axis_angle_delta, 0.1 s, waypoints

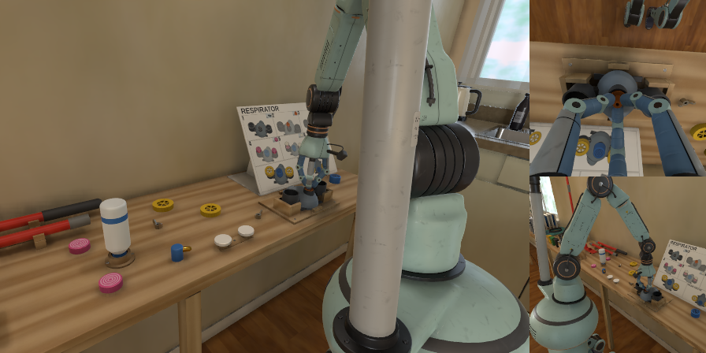R 316 -169 83, -1 1 -100, 42 91 0, 9, tips 0 -13 146, 11 6 145, -10 6 145. Base. Camera -208 497 438, 68 -62 -38, -65 -76 8

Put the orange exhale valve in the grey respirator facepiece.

position: 0.1 -0.1 -0.3; rotation: -0.30 -0.39 -0.87 0.4; gripper: 0.0; thumb: 0.0 0.3 -0.1; index: -0.4 -0.2 -0.2; middle: 0.3 -0.2 -0.2
base: 0.0 0.0 0.0
